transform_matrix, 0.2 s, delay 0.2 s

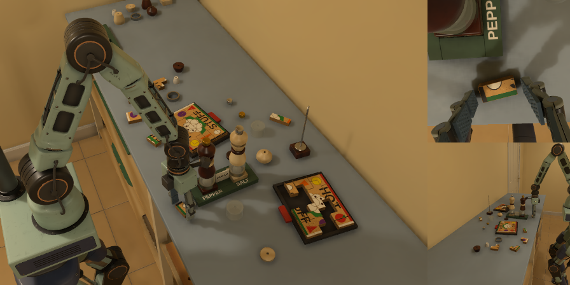R 361 -39 30, 0 0 -100, 23 -97 0, 68. Base. Camera 97 -806 1135, 30 63 -72, 90 -43 0
matrix: 0.973 0.232 0.000 0.361 0.232 -0.973 0.001 -0.039 0.000 -0.001 -1.000 0.030; gripper: 0.068
base: 0.000 0.000 0.000

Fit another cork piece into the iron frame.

matrix: 0.973 0.232 0.001 0.361 0.232 -0.973 0.002 -0.039 0.001 -0.001 -1.000 0.030; gripper: 0.046
